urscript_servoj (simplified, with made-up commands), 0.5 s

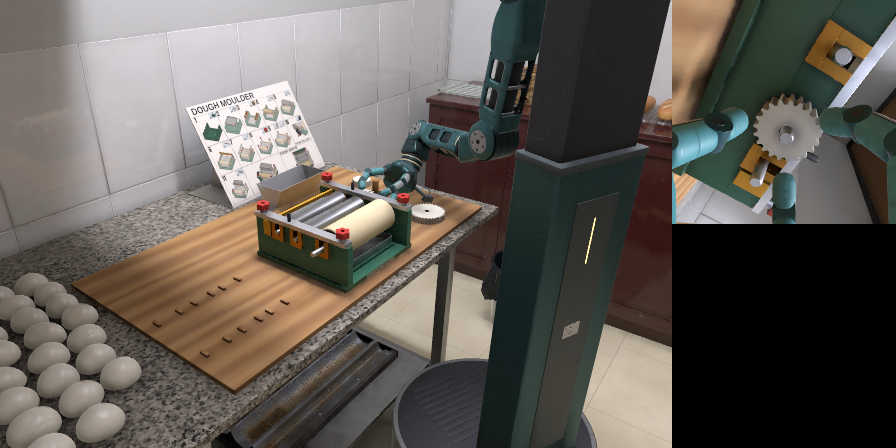R joints -1 0 84 39 -101 -111, 287 205 97, -39 91 -14, -5 12 99, 58, tips 0 -38 152, 32 19 152, -32 19 152. Torso joints 715. Base. Camera -788 871 644, 80 -41 -44, -46 -89 -1
servoj([-0.0108, 0.0022, 1.4711, 0.6827, -1.7551, -1.9338])
rq_move(154)
set_thumb([0.000, -0.038, 0.152])
set_index([0.032, 0.019, 0.152])
set_middle([-0.032, 0.019, 0.152])
set_torso([0.715])
set_base([0.000, 0.000, 0.0000])

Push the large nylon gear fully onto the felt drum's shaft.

servoj([0.0155, 0.0117, 1.4628, 0.6751, -1.7738, -1.9542])
set_index([0.032, 0.018, 0.152])
set_base([0.000, 0.000, -0.0004])
